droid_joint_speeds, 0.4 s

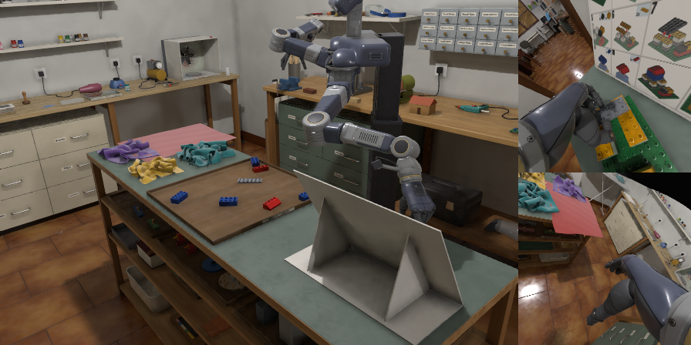R joints 16 112 76 100 -79 -115 -110, 302 -498 311, 0 0 -100, 100 0 0, 96, tips 15 -12 123, 21 106 124, 4 106 125, -13 107 122, -28 104 102. L joints 75 71 86 68 -43 -60 -36, -79 767 62, 14 6 -99, 38 -92 0, 16, tips 17 -25 107, 17 -67 108, 6 -45 63, -10 -43 56, -22 -42 51. Torso joints 613. Base. Camera 171 1853 707, 14 -91 -39, -99 -13 -5

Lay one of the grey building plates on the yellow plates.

[0.00, 0.00, 0.00, 0.00, 0.00, 0.00, 0.00, 0.00, 0.000, 0.000, 0.000, 0.000, 0.000, 0.000, 0.000, 0.000, 0.000, 0.000, 0.000, 0.000, 0.000, 0.000, 0.000, -0.03, -0.03, -0.07, -0.06, -0.18, 0.04, 0.14, 0.99, 0.000, 0.000, 0.000, 0.000, 0.000, 0.000, 0.000, 0.000, 0.000, 0.000, 0.000, 0.000, 0.000, 0.000, 0.000, 0.000, 0.000, 0.000, 0.000]
